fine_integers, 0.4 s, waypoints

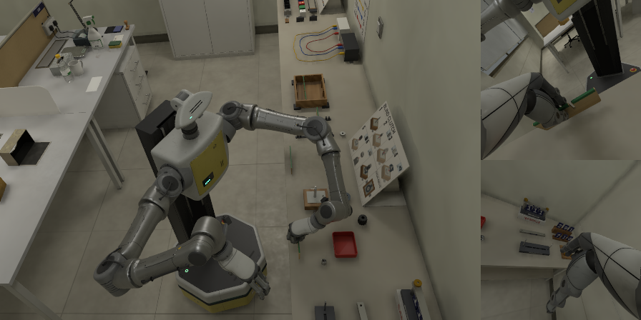R 560 -381 340, 0 0 -100, 100 0 0, 104, tips 9 -10 133, 25 112 135, 7 113 135, -11 113 131. L 549 -32 71, -6 -4 -100, 82 57 -7, 1, tips 17 -41 134, 26 -57 136, 6 -58 135, -11 -44 65. Base. Camera 935 -782 1445, -44 53 -72, 83 54 -11
56043,-38103,34049,-22186,-22196,4,10370,877,-988,13310,2489,11224,13492,652,11267,13535,-1137,11307,13135,54861,-3233,7082,-14394,-27532,1014,74,1689,-4059,13430,2627,-5681,13570,619,-5825,13506,-1059,-4358,6456,0,0,0

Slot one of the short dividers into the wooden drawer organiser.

56029,-38102,34057,-22190,-22198,6,10370,878,-985,13311,2491,11221,13493,655,11266,13535,-1140,11305,13136,54901,-3248,15592,-14388,-27514,1014,0,1757,-5112,13030,2473,-5150,13348,601,-5414,13297,-1060,-4467,6154,-2,9,3
